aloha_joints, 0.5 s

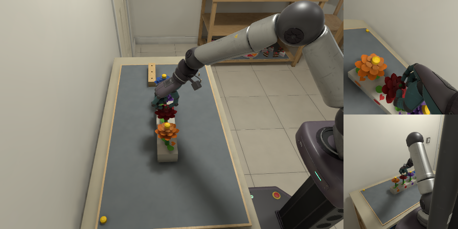R joints 22 47 -18 84 -114 -41 89, 603 -255 162, 0 0 -100, 98 19 0, 14, tips 17 27 107, 17 67 108, 7 44 74, -10 42 64, -21 39 59. Torso joints 727. Base. Camera 630 415 819, -5 -69 -72, -100 6 2
[0.382, 0.813, -0.321, 1.458, -1.986, -0.721, 1.550, 0.14, 0.017, 0.027, 0.107, 0.017, 0.067, 0.108, 0.007, 0.044, 0.074, -0.010, 0.042, 0.064, -0.021, 0.039, 0.059, 0.727, 0.000, 0.000, 0.000]

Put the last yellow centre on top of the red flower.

[0.332, 0.760, -0.361, 1.442, -2.044, -0.764, 1.618, 0.14, 0.017, 0.027, 0.107, 0.017, 0.067, 0.108, 0.007, 0.044, 0.074, -0.010, 0.041, 0.065, -0.021, 0.039, 0.059, 0.727, 0.000, 0.000, 0.000]
